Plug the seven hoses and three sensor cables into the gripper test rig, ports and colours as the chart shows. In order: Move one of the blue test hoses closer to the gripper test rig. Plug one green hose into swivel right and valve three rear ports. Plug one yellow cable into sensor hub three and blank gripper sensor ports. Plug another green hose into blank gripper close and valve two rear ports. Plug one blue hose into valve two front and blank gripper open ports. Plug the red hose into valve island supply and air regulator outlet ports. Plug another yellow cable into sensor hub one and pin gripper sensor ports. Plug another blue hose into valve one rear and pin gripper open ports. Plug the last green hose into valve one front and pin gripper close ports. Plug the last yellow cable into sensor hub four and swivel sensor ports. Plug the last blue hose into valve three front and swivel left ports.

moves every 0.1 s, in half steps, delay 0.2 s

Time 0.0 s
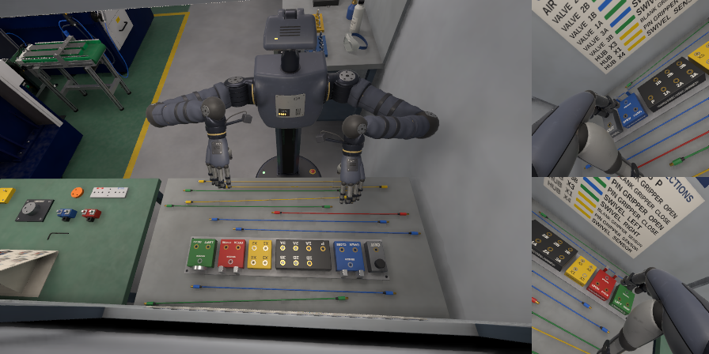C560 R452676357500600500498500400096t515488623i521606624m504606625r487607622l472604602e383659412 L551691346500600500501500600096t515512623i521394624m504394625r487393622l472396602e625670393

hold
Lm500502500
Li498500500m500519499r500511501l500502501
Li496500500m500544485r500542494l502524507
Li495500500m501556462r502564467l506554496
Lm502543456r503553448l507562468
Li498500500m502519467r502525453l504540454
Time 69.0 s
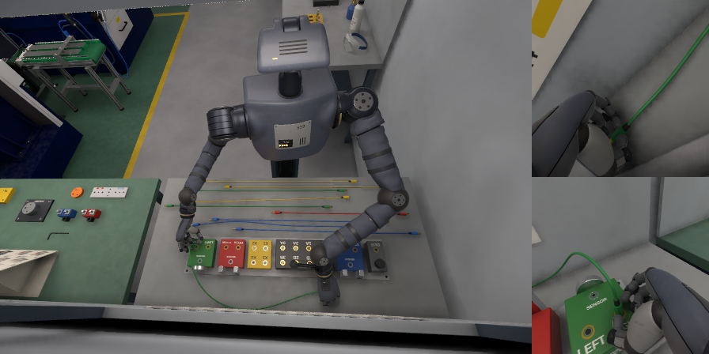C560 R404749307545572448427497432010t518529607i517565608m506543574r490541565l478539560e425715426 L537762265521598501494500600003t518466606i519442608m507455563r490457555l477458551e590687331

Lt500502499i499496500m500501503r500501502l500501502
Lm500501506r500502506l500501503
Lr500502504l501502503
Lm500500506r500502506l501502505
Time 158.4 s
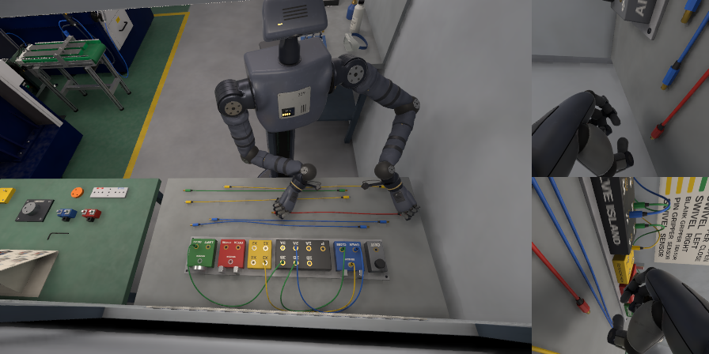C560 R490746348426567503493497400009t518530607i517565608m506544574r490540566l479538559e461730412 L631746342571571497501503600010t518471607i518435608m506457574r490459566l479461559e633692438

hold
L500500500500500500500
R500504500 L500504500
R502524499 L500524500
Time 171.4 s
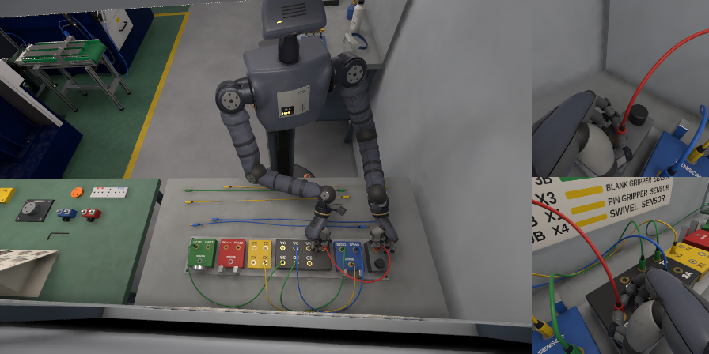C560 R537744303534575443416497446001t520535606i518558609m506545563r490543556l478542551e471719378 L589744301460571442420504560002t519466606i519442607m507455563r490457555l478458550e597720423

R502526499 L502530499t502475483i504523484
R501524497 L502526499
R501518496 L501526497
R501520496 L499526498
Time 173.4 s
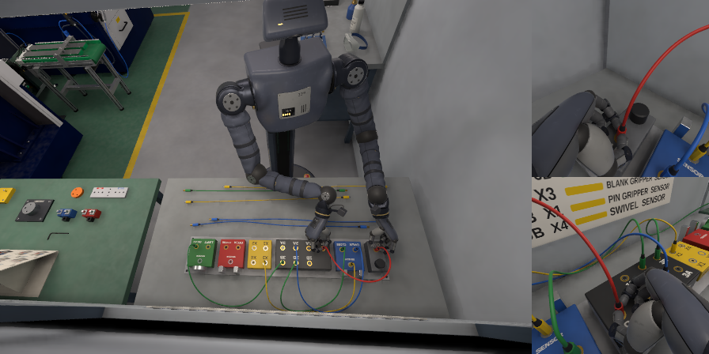C560 R537745303533576444416497446001t519535607i518558609m506545563r490543556l478542551e471719378 L589745301460572443420503560002t519465607i518443608m507455562r490457555l478458550e597721424

hold
hold
R498504501 L501504502
R498510501501500502500t501520486i505480485 L501510502t501480487i504519486
Rt500507496i502492496 L501510502502500499500t500493496i501507496
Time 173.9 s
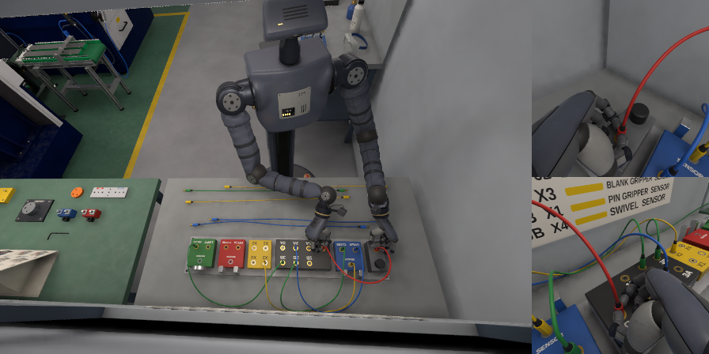C560 R537745303533576444416497446001t519535607i518558609m506545563r490543556l478542551e471719378 L589745301460572443420503560002t519465607i518443608m507455563r490457555l478458550e597721424

R500506500t500499500i500501500 L500506500t500501500i500499500
R500504500t500498500i500502500 L500504500t500503500i500498500
R500500500t500496500i499504500 L501502502t500504500i500496500
R497496503t500495501i499504500 L501498504t500505500i500496500
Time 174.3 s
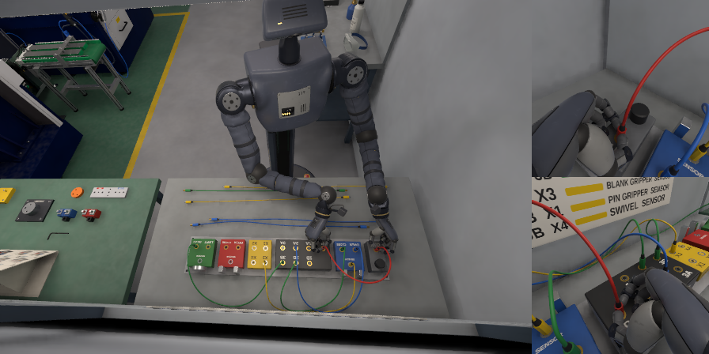C560 R537745303533576444416496446002t519534607i519558609m506545563r490543556l478542551e471719378 L589745301460572443420503560003t519466607i518442608m507455563r490457555l478458550e597721423

R495490506t499494500i499506499m500499505r500499502l501498502 L504490507t499504500i499494500m500501505r500502504l500502504
R492482513t499497500m500498507r500498506l501497503e489502497 L509482514t498502500i499496500m500501506l500501503
R488474521t499500499i500502499m500498508r500499504l500498505e485504499 L513474521t498500500m500500506r500502507l501502506
R484464528m500500506r500499503l500499504e482506504 L517464528t499499500m499500506l500501502
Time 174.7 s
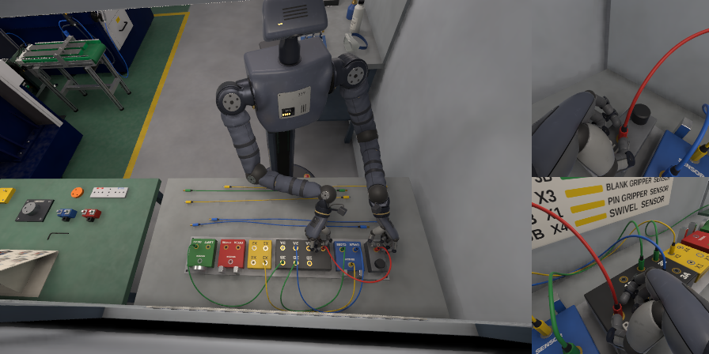C560 R537744303533576444416496446009t519529608i518563609m506544564r490543557l478541551e471719378 L590744301460572443420503560010t519471607i518438608m507455564r490457556l478458551e598721424

R479456534m500501504r500500502 L524458534m499501505r500500502l501502504
R477448539m500501503l501500502 L527450540m500501504r500500502e541482531
R477444541r500500502 L528444541501500497500m500500502r500500502l501501503e545478530
R483452533501500502500r500500502l501500502 L523440539509504489500
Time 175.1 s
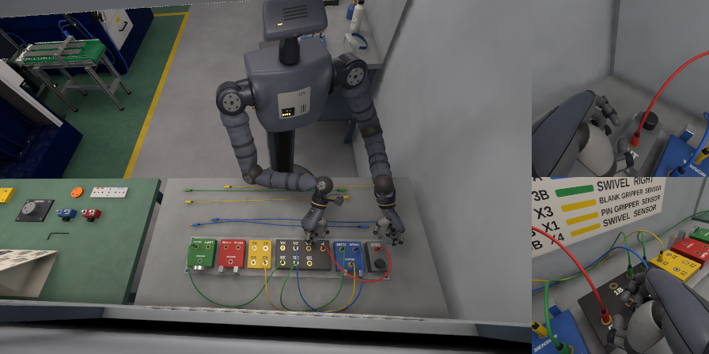C560 R532735310533576444416496446010t518529607i518565608m506543573r490541562l478539557e467721379 L595736308460572443420503560010t518471607i517435608m506457572r490459562l478461557e603719429

R490464520501498504500r500500502 L519438532518508477500m500500501r500500502
R494470514502498506500r500500502l500500502 L517438528523508472500l500499501
R494470514502496506500 L517446528524508471500r500501501
R495468516502496506500r500499501 L520458529524510471500
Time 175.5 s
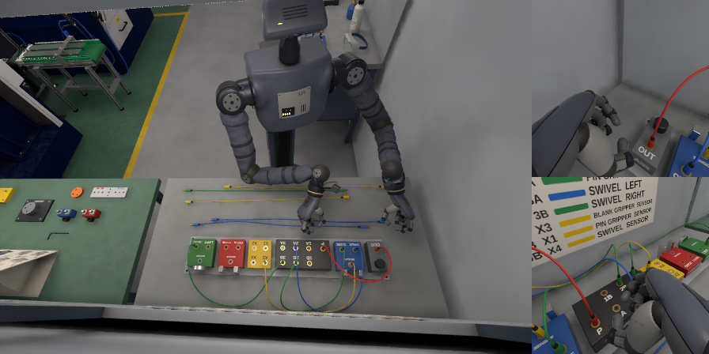C560 R529725317532577445417495445010t518530607i518565608m506543574r490541564l479539559e464721380 L600722317468581451422507563010t518471607i517435608m506457574r490459565l479462559e613713432

R493470517502498506500r500499501e502492487 L525468532523510472500
R485474511502496506500 L530482535523508472500
R474480504502494508500 L532494536523508472500
R469484501505496509500e487506506 L532502536523510474500
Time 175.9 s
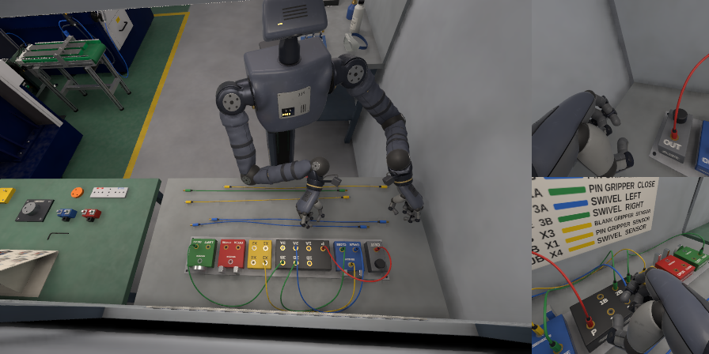C560 R528719320530579446418493443010t518530607i518565608m506543574r490540566l479539560e465720378 L605715324482592466428511568010t518471607i517435608m506457574r490460566l479461560e622705428

R469484501505496509500e495510516 L534506535523510474500
R470484503502494508500e493512519 L537506537523508472500
R472484503501494508500e492510515 L535508537523508472500
R468490500502496508500e485504507 L535508537523508472500
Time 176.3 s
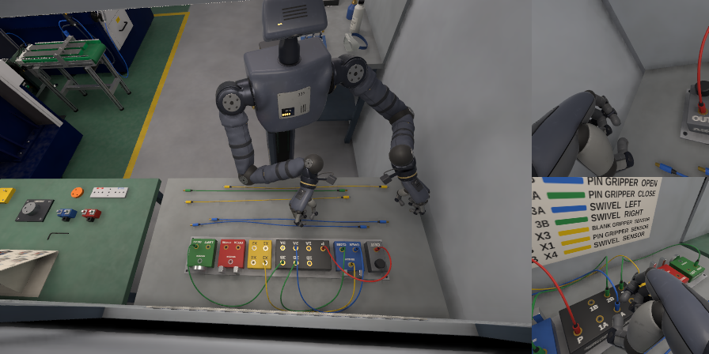C560 R521715321527582450421489439010t518530607i518565608m506543574r490540566l479539560e462721378 L614715334503599485437513576010t518471607i517435608m506457574r490460566l479461560e628698430

R465496494502496508500 L534508535523508472500
R464500493502496508500 L532508536523508472500
R466498492502496508500 L533508538523508472500
R466498492502496508500 L535508537523508472500
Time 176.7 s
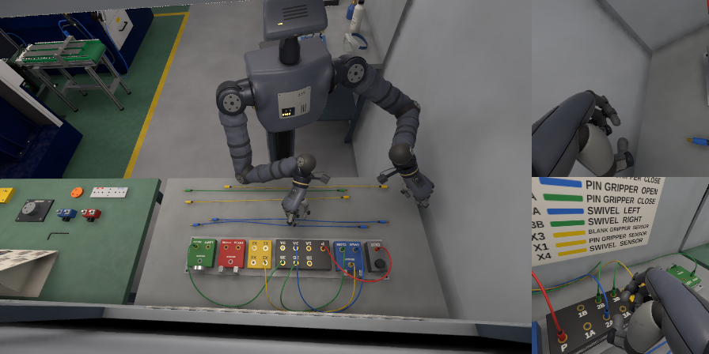C560 R513713321524585453425486436010t518530607i518565608m506543574r490540566l479539560e459722380 L623717342524597501444513582010t518471607i517435608m506457574r490460566l479461560e632693433

R466498492502496508500 L535510537523508472500
R466500492502496506500 L536510539523508472500
R464500493502496506500e473502507 L535510537523508472500
R464498493502496508500e482508516 L533510538523508472500
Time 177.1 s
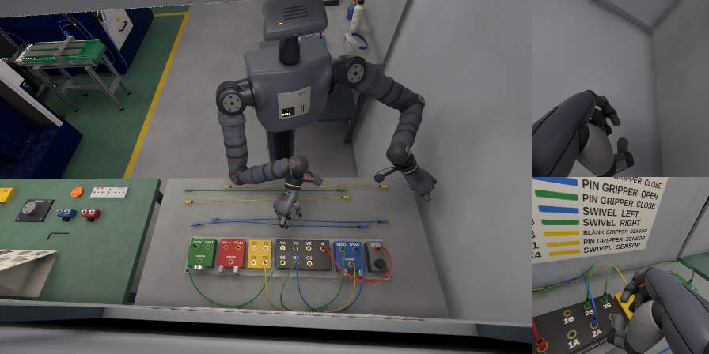C560 R507713319521587455427483433010t518530607i518565608m506543574r490540566l479539560e452722379 L630718350543589514451510587010t518471607i517435608m506457574r490460566l479461560e636688436

R466498492502494508500e489510525 L534512540523508474500
R466500492502494508500e491510526 L536512539523508474500
R468500493502496506500e493510523 L534510535519508475500
R480500496e496506514 L519506521512506484500
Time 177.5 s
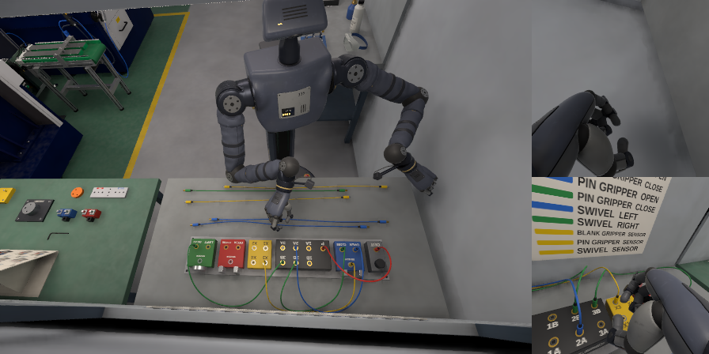C560 R498713317518589458432481430010t518530607i518565608m506543574r490540566l479539560e448723382 L640721360563573526459503591010t518471607i517435608m506457574r490460566l479461560e638684441

R494500500499500503500e499502504 L504502507505502494500
L500500500
hold
hold
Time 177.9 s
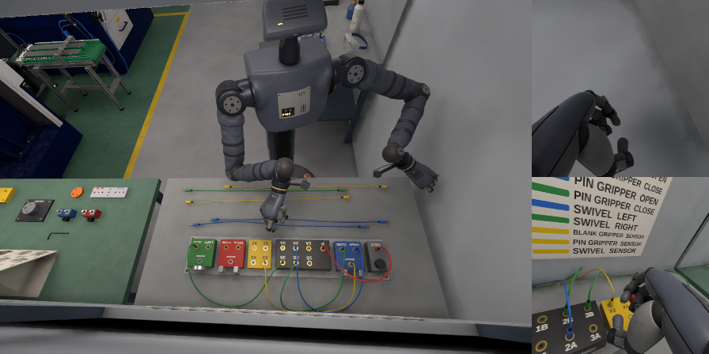C560 R494713317516589458433479429010t518530607i518565608m506543574r490540566l479539560e447724386 L644721365571564529463500593010t518471607i517435608m506457574r490460566l479461560e640681443

R500500500
L498500501
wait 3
B496500504
B484500516
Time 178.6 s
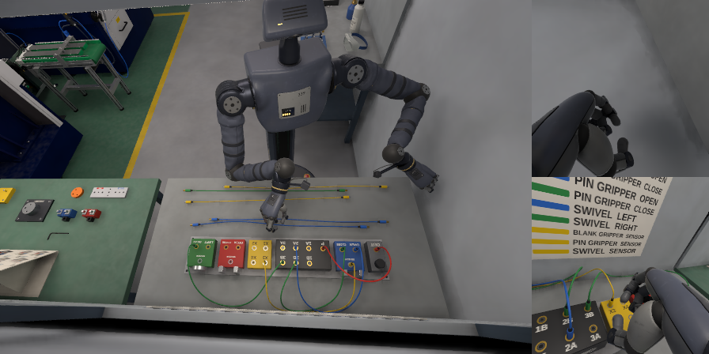C560 R494713317516589458433479429010t518530607i518565608m506543574r490540566l479539560e447724386 L644721364571564529462500593010t518471607i517435608m506457574r490460566l479461560e639681443

L499500503 B468499530
L500496513 B456499539
R499492517 B453498541
B457499539
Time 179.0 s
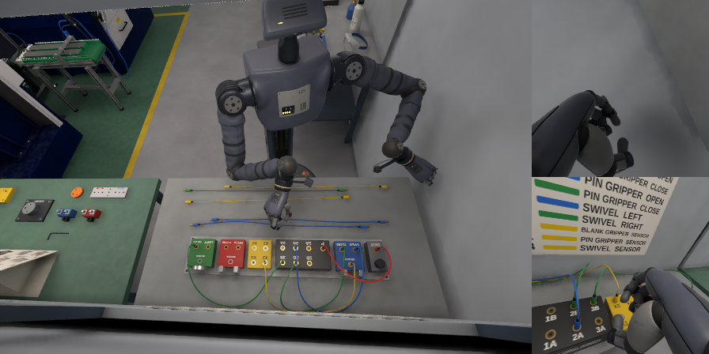C560 R498714319518590459436479426010t518530607i518565608m506543574r490540566l479539560e448724389 L646722373570564532459499591010t518471607i517435608m506457574r490460566l479461560e637682457

B468499528
B484500513
R500506485 L501504485 B495500497
B496500484
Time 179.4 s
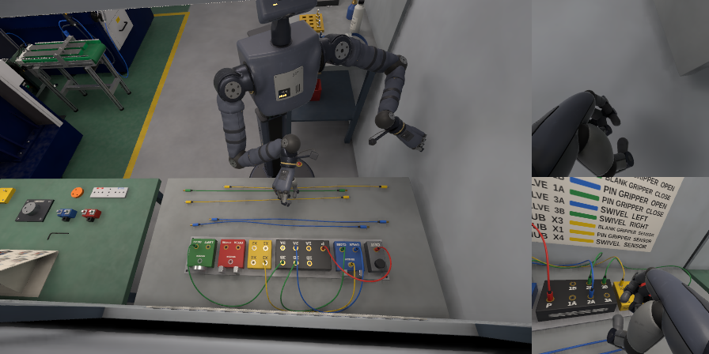C560 R507712341523589460445478419010t518530607i518565608m506543574r490540566l479539560e450724401 L647721412566565539448501586010t518471607i517435608m506457574r490460566l479461560e630681490

B492500471
L495496506 B487501458
R494496508 B483501447
L496498499 B481501438
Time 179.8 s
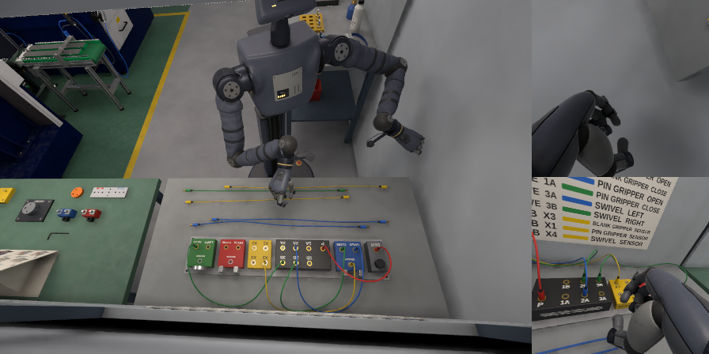C560 R501713342521590461442479421010t518530607i518565608m506543574r490540566l479539560e445724406 L644722408567564538451500587010t518471607i517435608m506457574r490460566l479461560e629681487

B479502431
R499502496 B477502426
B477502427
B478502429
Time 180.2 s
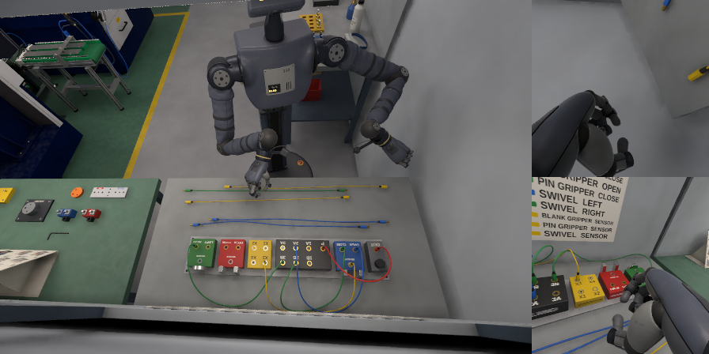C560 R478713351515589457431479431010t518530607i518565608m506543574r490540566l479539560e431724424 L629721393572564526465500594010t518471607i517435608m506457574r490460566l479461560e627682469

B479502432
R502500499 B481501439
B484501449
B487501460
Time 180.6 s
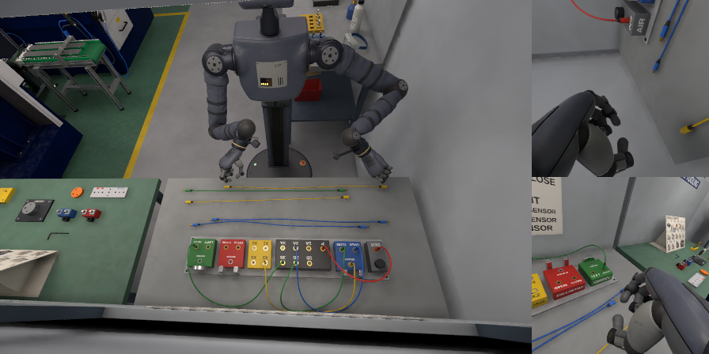C560 R445713370504589455416479451010t518530607i518565608m506543574r490540566l479539560e419724449 L602721373576564508490500599010t518471607i517435608m506457574r490460566l479461560e620682450

R502500499 L503500501 B491501472
R502500499 B495501485
R503500497 L504502501
L504502499
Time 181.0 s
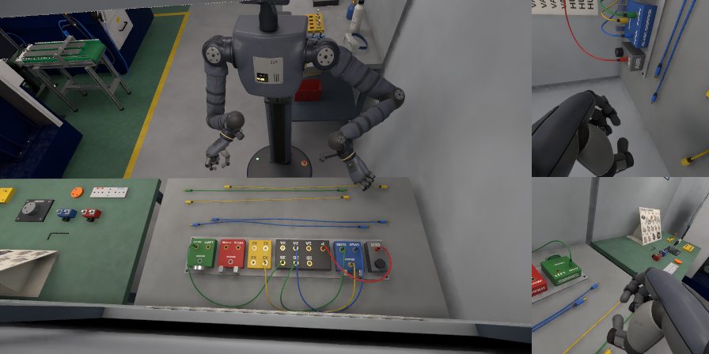C560 R430713383498589455410479462010t518530607i518565608m506543574r490540566l479539560e415724465 L586721366577564498503500600010t518471607i517435608m506457574r490460566l479461560e614682440

hold
R500500500
hold
hold
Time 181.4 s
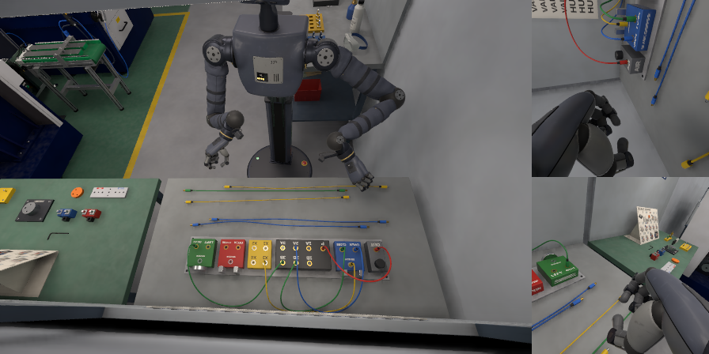C560 R430713383498589455410479463010t518530607i518565608m506543574r490540566l479539560e415724466 L586722366577564497504500600010t518471607i517435608m506457574r490460566l479461560e614681440

hold
hold
R500512500509492510500e499500503 L514508504 B500500500
R499524498519484519500e504504507 L526514510
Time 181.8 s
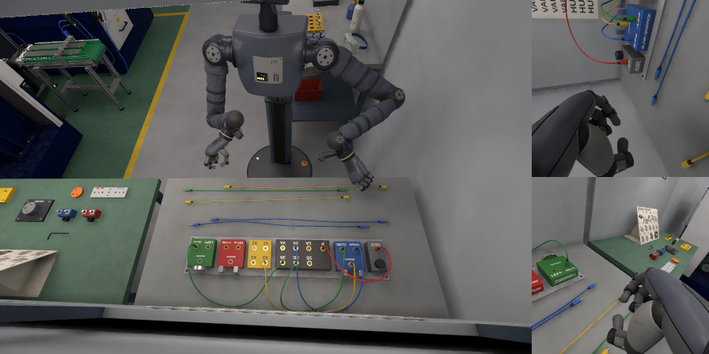C560 R430713383498589455410479463010t518530607i518565608m506543574r490540566l479539560e415724466 L586721366577564497504500600010t518471607i517435608m506457574r490460566l479461560e614681440

R499528498522480522500e499502504 L531518513
R502528499520480523500e490498501 L531518511
R501528497521480525500e499502504 L532518509
R499528498522480524500e506502505 L530518509
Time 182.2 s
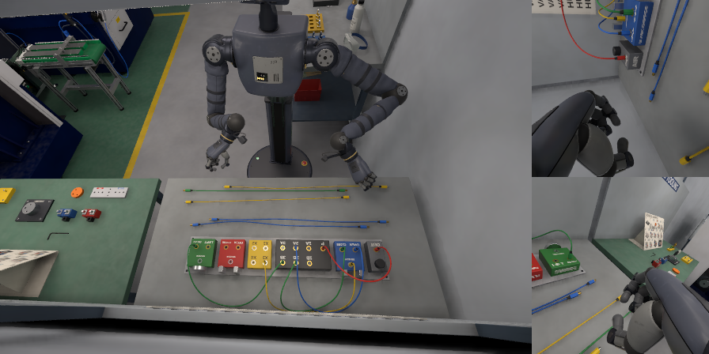C560 R430716383492593463415474453010t518530607i518565608m506543574r490540566l479539560e415724466 L590724367577564497504500600010t518471607i517435608m506457574r490460566l479461560e617678443

R500528500522480522500e502502506 L531518511
R502528499522480522500e509504508 L531516511
R502530499520480523500e504502505 L531518511
R501530497520480523500 L530518509
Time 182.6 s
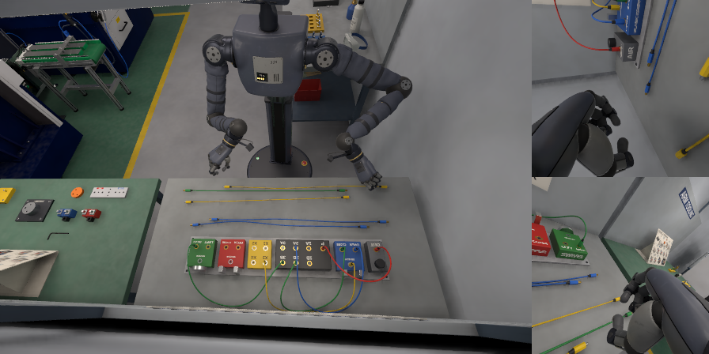C560 R429723383478595478431469434010t518530607i518565608m506543574r490540566l479539560e415725467 L598728370577564497504500600010t518471607i517435608m506457574r490460566l479461560e620673446

R499530498522480522500 L530518509
R499530498522482522500 L528518510
R502530499520482523500 L529520512
R502528499520480523500 L529522512
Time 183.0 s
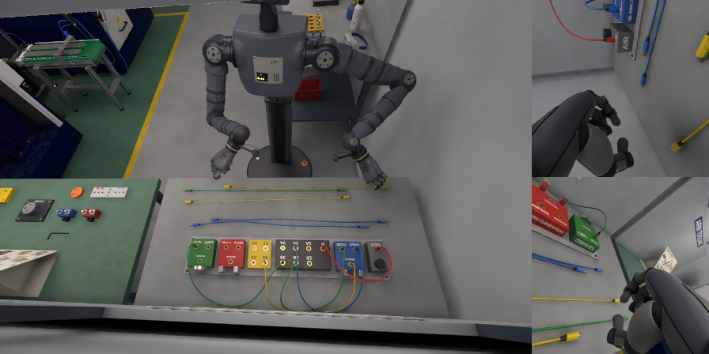C560 R429730383464593489448470420010t518530607i518565608m506543574r490540566l479539560e414724467 L605732372577564497504500600010t518471607i517435608m506457574r490460566l479461560e623668449

R502530499522480522500 L531520511
R500530500522480522500 L528520510
R500530500522480522500 L525524507
R502532499522480522500 L521526508
